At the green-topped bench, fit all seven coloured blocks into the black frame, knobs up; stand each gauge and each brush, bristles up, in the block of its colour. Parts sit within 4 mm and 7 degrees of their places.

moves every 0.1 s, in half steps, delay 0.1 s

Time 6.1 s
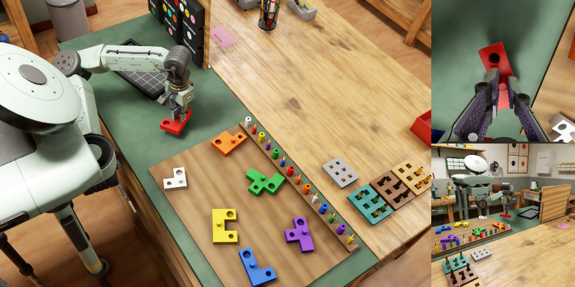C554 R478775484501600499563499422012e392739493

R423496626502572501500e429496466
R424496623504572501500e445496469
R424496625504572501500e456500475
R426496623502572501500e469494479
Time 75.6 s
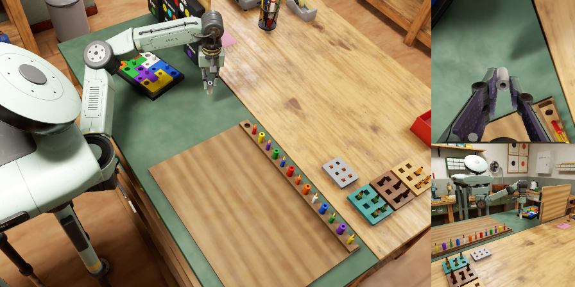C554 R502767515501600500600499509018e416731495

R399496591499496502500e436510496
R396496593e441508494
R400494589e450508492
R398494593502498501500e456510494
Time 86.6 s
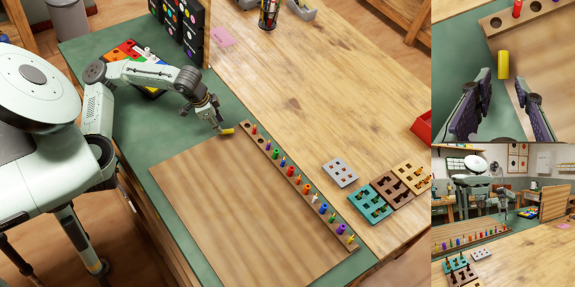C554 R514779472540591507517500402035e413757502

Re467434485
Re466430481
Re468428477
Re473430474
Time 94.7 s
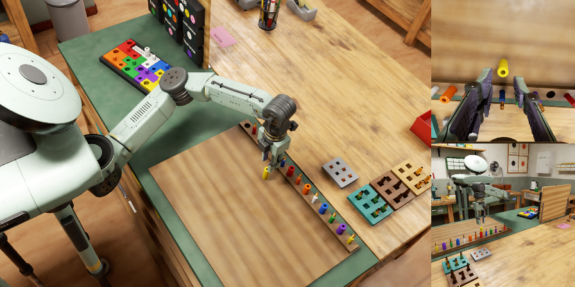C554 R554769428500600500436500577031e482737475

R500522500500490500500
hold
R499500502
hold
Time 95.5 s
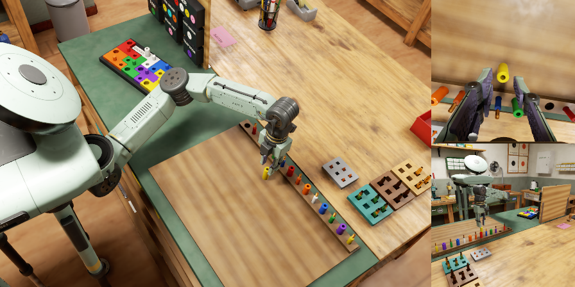C554 R554776428500600500432500573031e482740476

R501526498500500500479
R500514500
hold
hold
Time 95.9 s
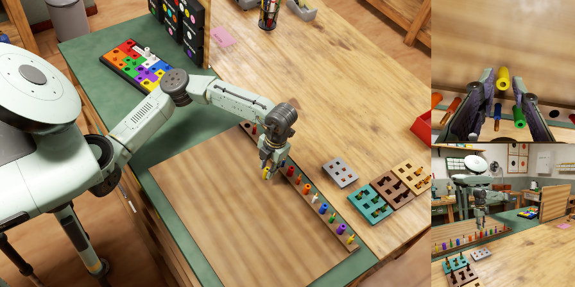C554 R554779428500600500432500573020e481741477

hold
hold
hold
hold
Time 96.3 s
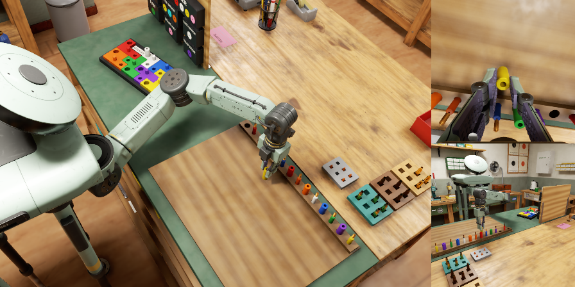C554 R554779428500600500432500573018e481741477

R500496500
R497478501
R489460509500498500500
R461456536500490500500e463480524
R433464564500482500500e430482549
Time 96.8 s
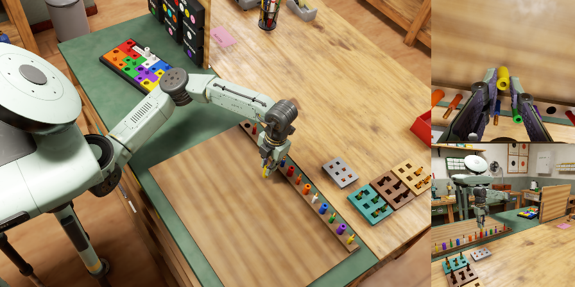C554 R552774430500600500431500572018e478738478

R411480587500476500500e403490565
R400490594499474502500e390500567
R398496595499474502500e383506561
R393498598499472502500e374504552
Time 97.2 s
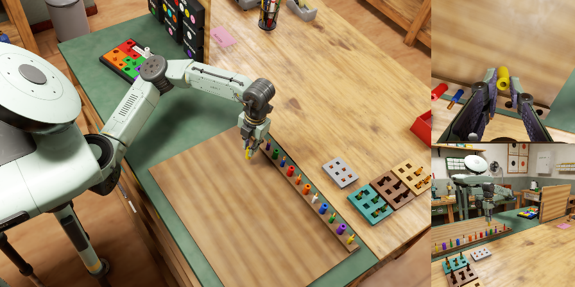C554 R534770447501600500420501560018e456737492

R395498596499472502500e363480533
R395496598499472502500e360482524
R394496600501472503500e368500518
R395498596499474502500e379516511
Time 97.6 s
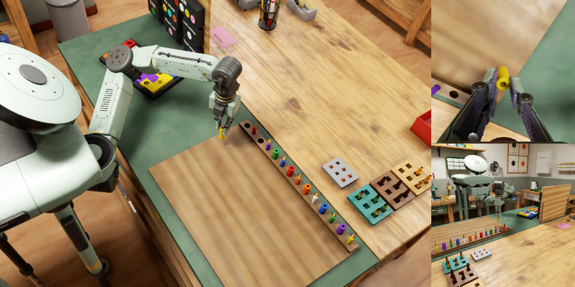C554 R512769467501600500410501543018e428736498

R397500597499474502500e372496494
R395498596499472502500e373488482
R394496600501472503500e385496478
R397498597502474501500e397508475
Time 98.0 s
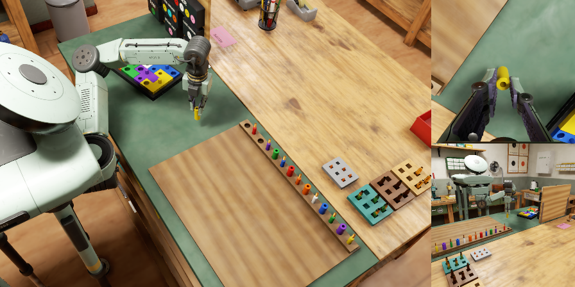C554 R491769487500600499403501524018e402736495

R396498599502474501500e399490461
R395498596500472500500e410488458
R395498598499472502500e423500465
R397500597501474503500e437514473
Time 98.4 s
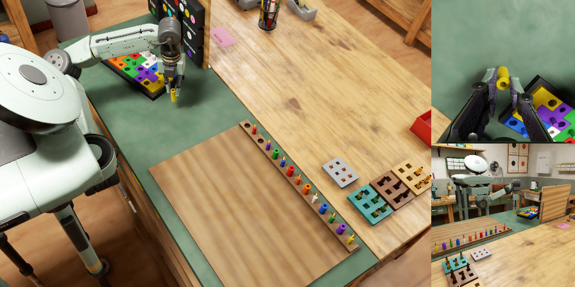C554 R466769510501600499400501503018e383736488

R406504589501476503500e451510476
R415510580502478501500e457492469
R440520556502484501500e469486473
R466524533502490501500e482496486
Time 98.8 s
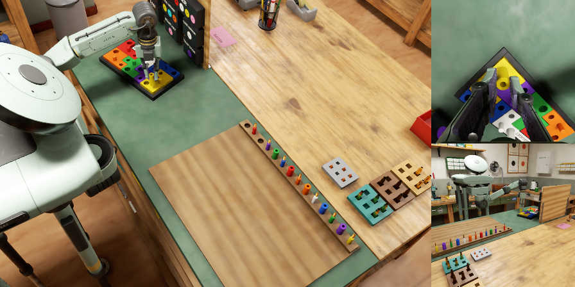C554 R450770525500600499401500488018e374736482

R489518513
hold
hold
hold
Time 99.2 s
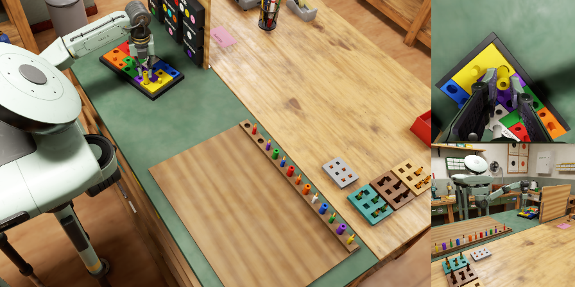C554 R447773527500600500401500486018e373736482

hold
R500500500
hold
R499504502
R499510502
R499518502
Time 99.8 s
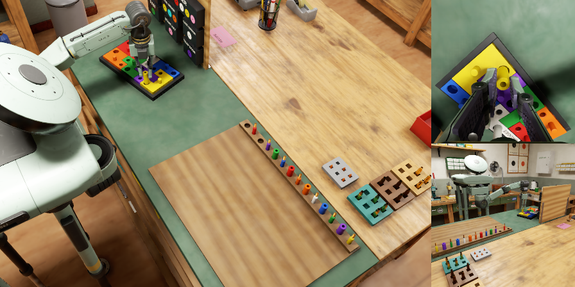C554 R447774527500600500401500486018e373737482

R499522502
R500522500
R500516500
R500510500
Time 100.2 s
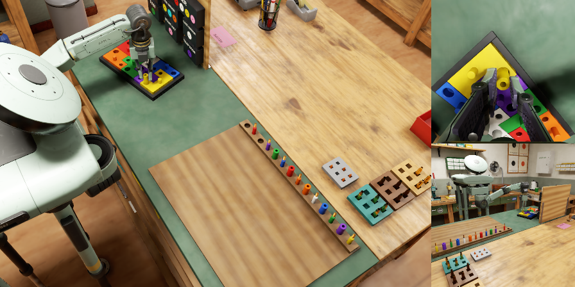C554 R447778528500600500401500486018e372739482

R500506500500500500510
R500502500500500500507
hold
hold
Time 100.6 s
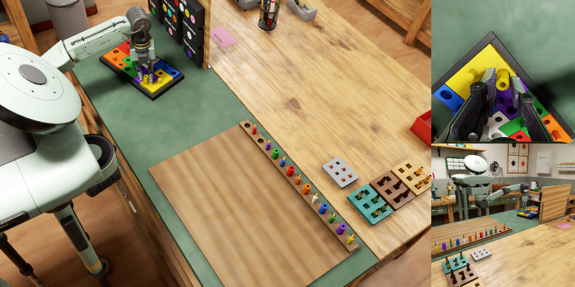C554 R447779528500600500401500486025e372740482

R500486500
R503462499e508478496
R516448488e518466497
R541452469e528464503
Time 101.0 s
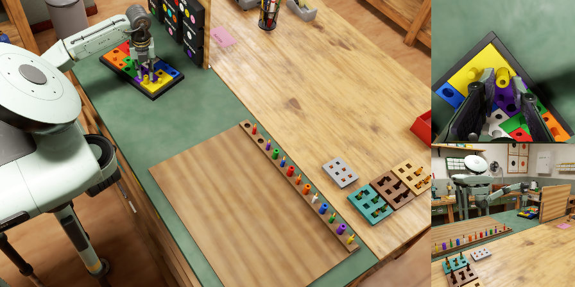C554 R448772527500600500401500486025e374736482

R571468449500498500500e539468510
R597484433e553480524
R611492423500498500503e567488532
R614498419500498500503e578498538
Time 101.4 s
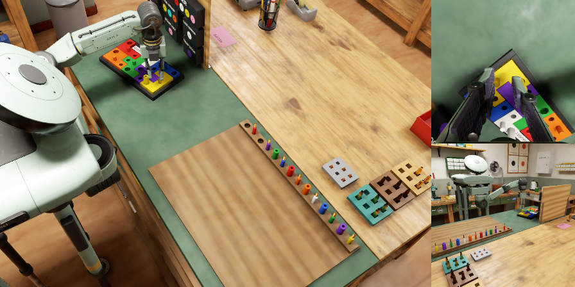C554 R464768516500600500401500485025e384731486

R617498418e586492534
R614500419498496499500e589482525
R617500418e598474517
R614500419e603490519
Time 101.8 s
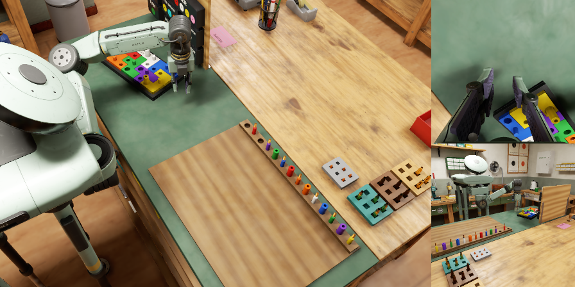C554 R488768499499600500402499482028e403728492

R617500418501498498500e615506521
R614502419501496498503e616502510
R614502419499498497504e618490494
R617498418499498497500e626506493
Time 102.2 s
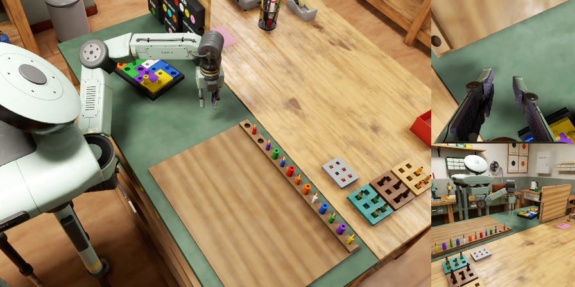C554 R512768483499600500402499481032e428727494

R614500421e628516487
R616500420501498498500e627508472
R614502421501498498500e622496455
R614500419501498498500e617496445
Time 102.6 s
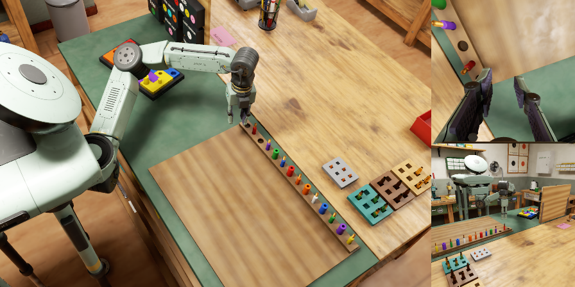C554 R536767466499600500402499480032e455728488

R613504423501498498500e613500438
R603510430501496498500e600506438
R581516444e577512449
R553524465e548514469
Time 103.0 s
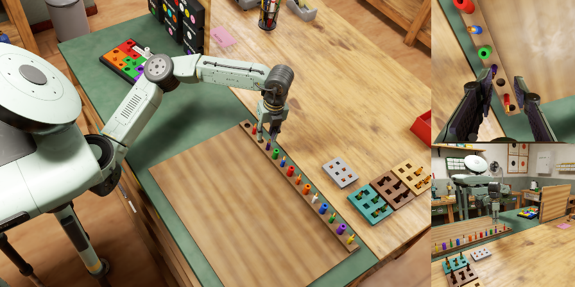C554 R558769450499600500403499478032e476729475

R526524485
hold
hold
hold
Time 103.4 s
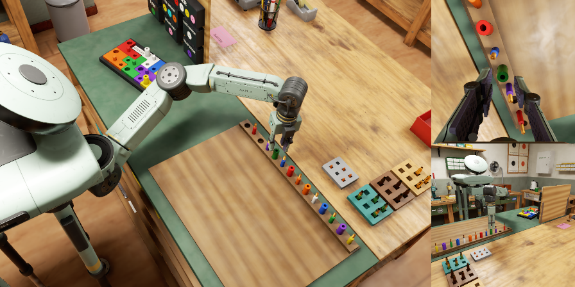C554 R563772446500600500403500477032e479731474

R501500503
R501504503
R499518502
R499532502
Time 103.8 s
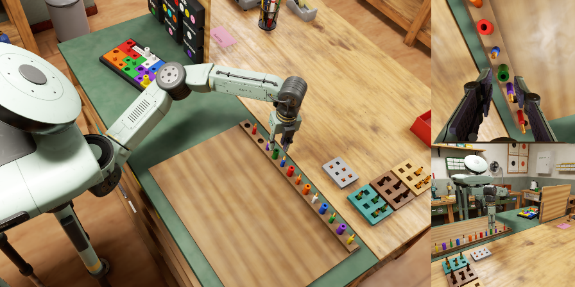C554 R563773447500600500403500477032e479732474

R499536502
R500528500500500500478
R501514498
hold
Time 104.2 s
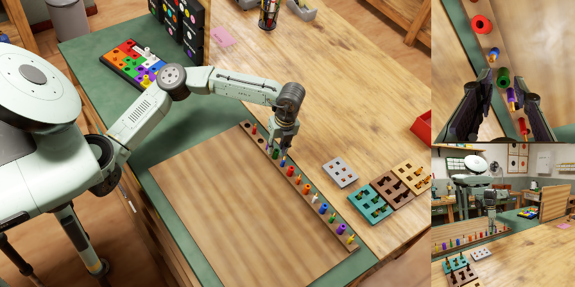C554 R563779447500600500403500477030e479734476

hold
hold
hold
R500500500500500500492
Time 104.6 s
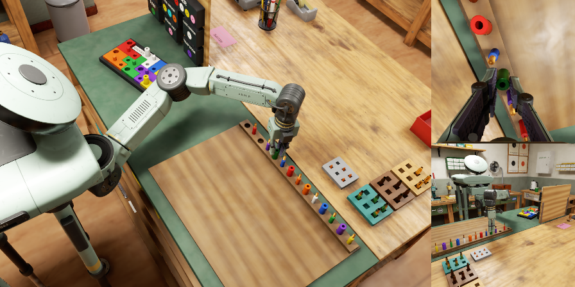C554 R563779447500600500403500477018e479734476

hold
R500494500
R500466500e499480489
R497432501e497466482
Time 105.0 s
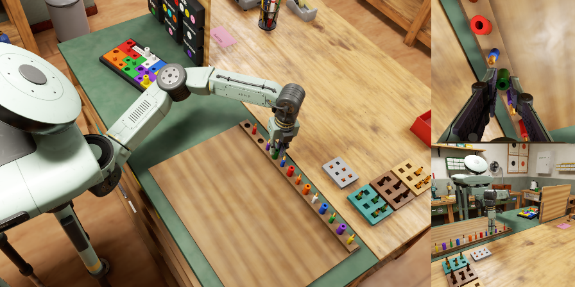C554 R563778447500600500403500477018e479733475

R486406510500498500500e488458484
R467404525e474458496
R437424547500494500500e442462523
R408448569500492500500e411472549
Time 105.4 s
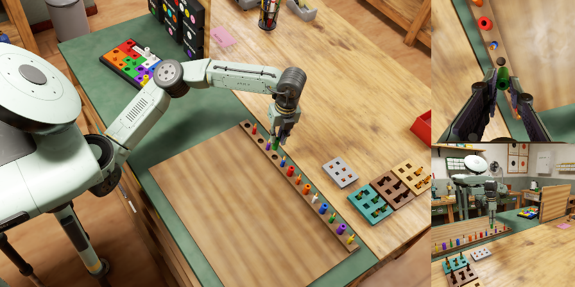C554 R559760450500600500403500476018e473725475

R389478582499490502500e389486563
R382498586499488502500e381496562
R384510584499488502500e379506555
R382510586499488502500e378510547
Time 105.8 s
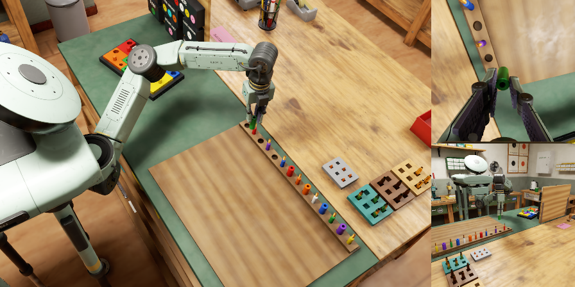C554 R536756466501600501405501469018e448723487

R381510588499490504500e379514536
R382510586499490502500e380516526
R381512588499488502500e380522520
R381510588499488502500e384526513
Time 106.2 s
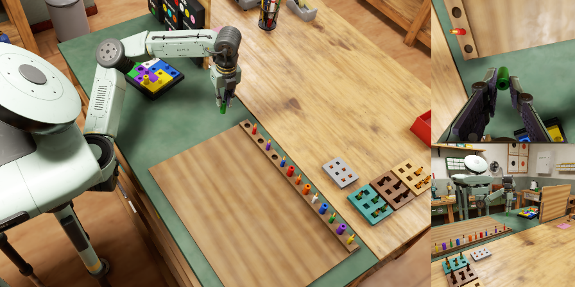C554 R512758484501600500408501462018e423726493

R381510588499490502500e389526504
R382512586499490502500e394524495
R382510584499490502500e400528491
R384510584499488502500e408526485
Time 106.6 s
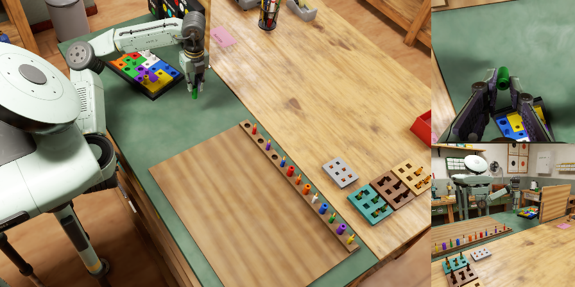C554 R487760502501600500411500455018e401732493

R381510588502488501500e409508470
R384510584502490501500e416496462
R384508584501490503500e428506468
R384508584499488502500e441514475
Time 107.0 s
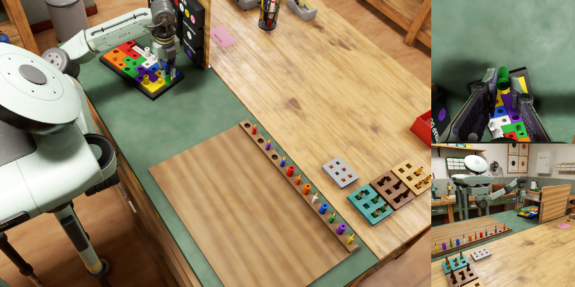C554 R463762519501600500415500448018e383734487

R384512584500488500500e447500468
R387514583502490501500e454492466
R390522580502490501500e463504478
R403534572502490501500e470520488
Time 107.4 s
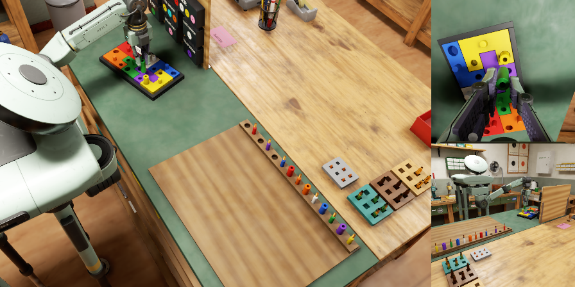C554 R436765538501600500420500440018e374735481

R436544549e478524495
R469544526
R491528510
R499512502
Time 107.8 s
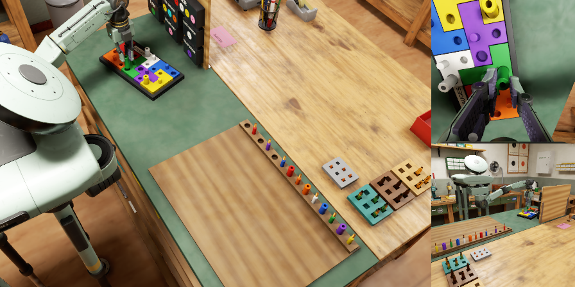C554 R427773545500600500421500438018e370739481

hold
R500500500
hold
R500502500
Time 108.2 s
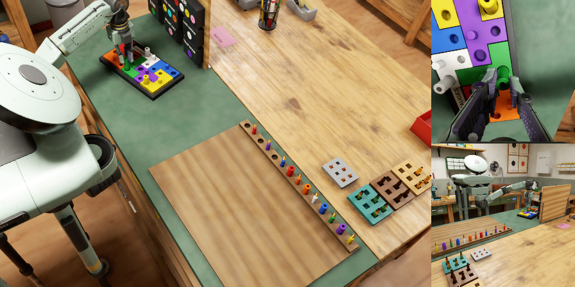C554 R427773545500600500421500438018e370740481

R500504500
R500512500
R500518500
R500518500
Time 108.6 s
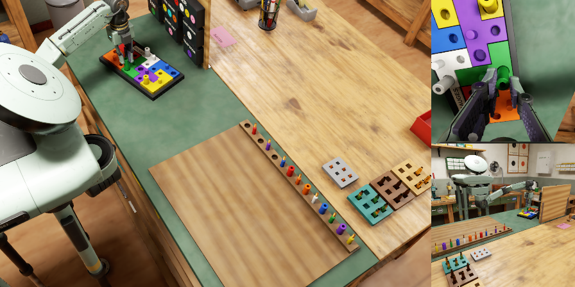C554 R427775545500600500421500438018e369741481

R500516500
R500512500
R500508500500500500510
R500504500500500500507
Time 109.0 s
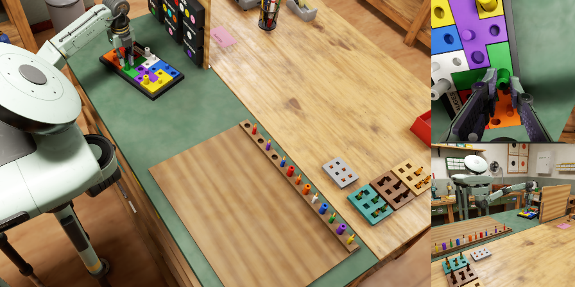C554 R427778545500600500421500438018e369742481

hold
hold
R500496500
R500472500
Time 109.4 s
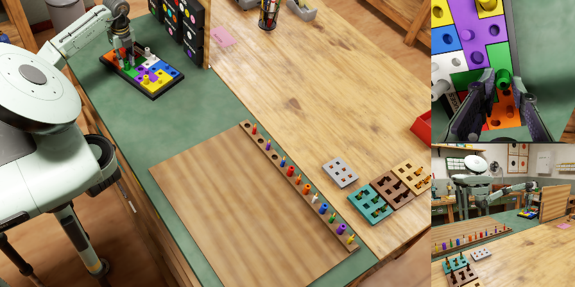C554 R427778545500600500421500438025e369742481

R506450496e513470498
R530448474e514464496
R558462451e516472501
R588476430500498500500e520476504
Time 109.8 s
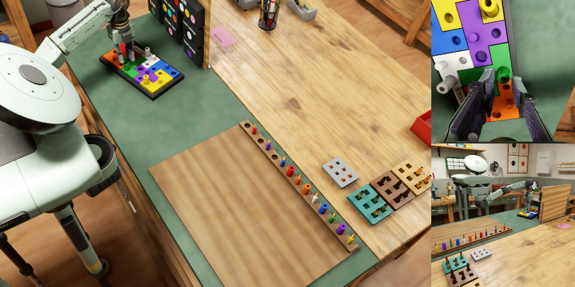C554 R431770542500600500421500438025e371737480

R601488417e525478508
R607496409e532478512
R611500405498498499503e541478515
R612500406498498499503e550490527
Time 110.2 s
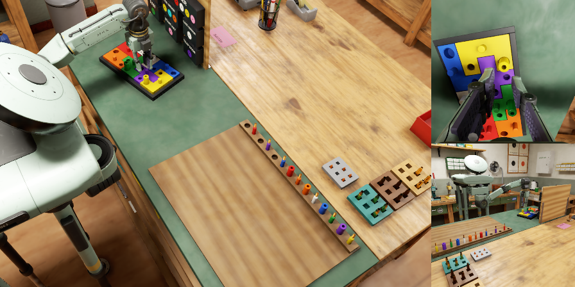C554 R452767525500600501422500438025e378732482

R612500408498498499500e560498534
R613500404498498499500e572500538
R613502404e583500537
R612500406e589490529
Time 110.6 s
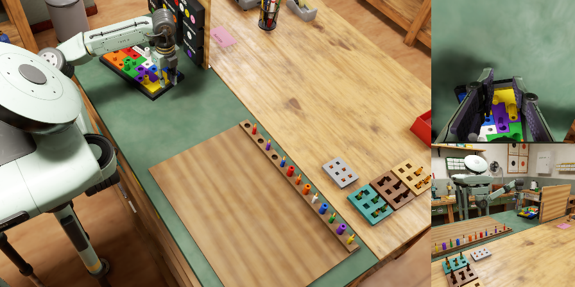C554 R475767505499600500423500436028e392731490

R612500406499498497500e595478518
R610500407e599474511
R612500406499498497503e616496519
R612502406500498500500e624502513
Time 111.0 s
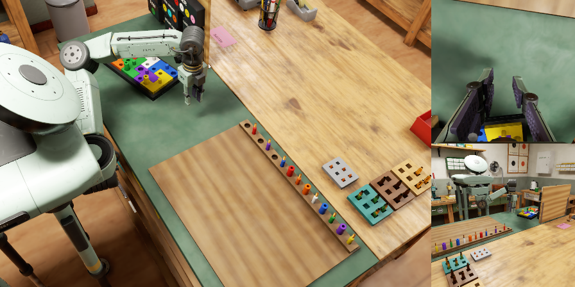C554 R501767484500600500424500435028e413727493

R612502406e628500501
R610500407501498498500e630508494
R610500407499498497500e629508485
R612502408499498497500e628498468
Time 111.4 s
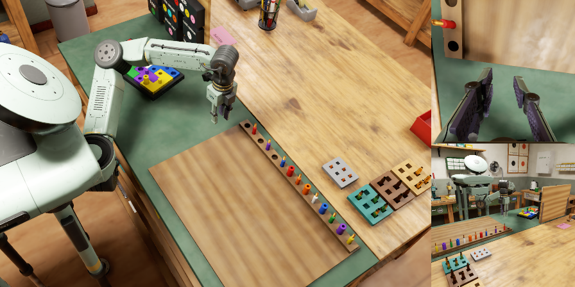C554 R521767467499600500424500435031e441728492

R614500407e623488452
R612498408501498498500e620492442
R611500410e616496435
R614500407499498497500e615500424
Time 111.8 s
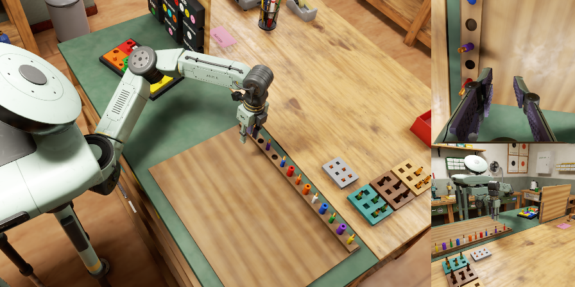C554 R544767447499600500425499434031e467727481

R614500407e611504412
R612500408501498498500e606510400
R612502408e602516388
R608506413501498496500e593520383
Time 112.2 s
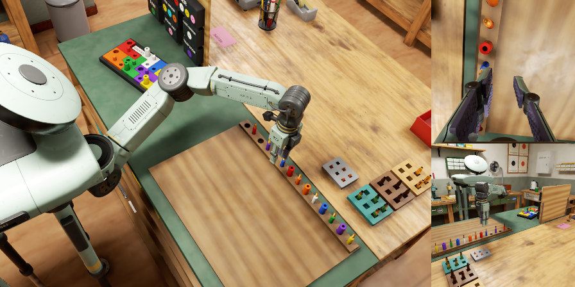C554 R566768428498600500426499433031e490729460

R596512424e577524384
R567522450e549522419
R540526473
R519518494501498498500
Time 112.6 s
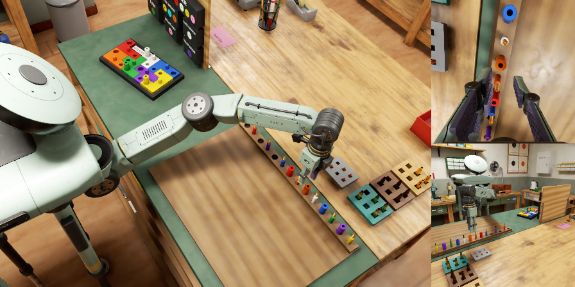C554 R584771413499600500427499432031e502733442

hold
hold
hold
hold
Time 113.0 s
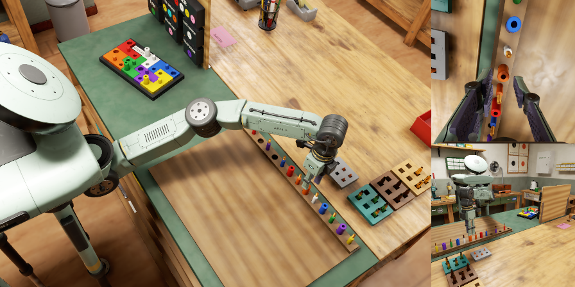C554 R585772413499600500427500432031e502734441

R500516500
R498532499
R500538500
R499528502500500500479
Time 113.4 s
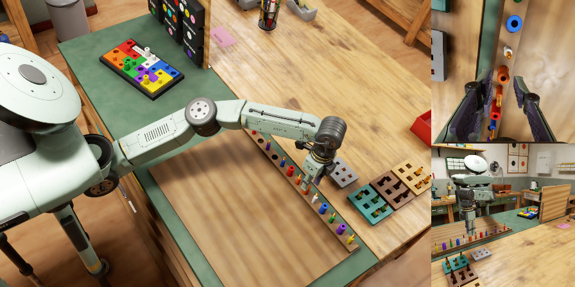C554 R584776413500600500427500432031e502736444

R500514500
hold
hold
hold
